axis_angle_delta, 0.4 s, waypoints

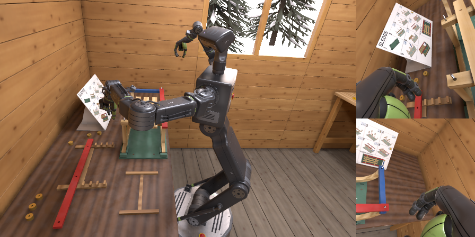R 360 -403 479, 0 0 -100, 98 -18 0, 34, tips 15 22 125, 24 71 126, 6 72 126, -10 40 66, -22 39 60. L 506 242 270, 1 0 -100, -78 63 -1, 36, tips 15 -22 125, 23 -73 126, 7 -72 126, -10 -40 66, -21 -39 59. Base. Camera -121 1096 831, 26 -84 -48, -94 -33 7

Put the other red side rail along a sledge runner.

right position: 0.0 0.0 0.0; gripper: 3.5; thumb: 0.0 0.0 0.0; index: 0.0 0.0 0.0; middle: 0.0 0.0 0.0; ring: 0.0 0.0 0.0; little: 0.0 0.0 -0.1
left position: 2.8 8.4 -0.5; rotation: -0.01 0.01 1.00 25.2; gripper: 3.6; thumb: 0.0 -0.1 0.0; index: 0.0 0.0 0.0; middle: 0.0 0.0 0.0; ring: 0.0 0.0 0.0; little: 0.0 0.0 0.0
base: 0.0 0.0 0.0
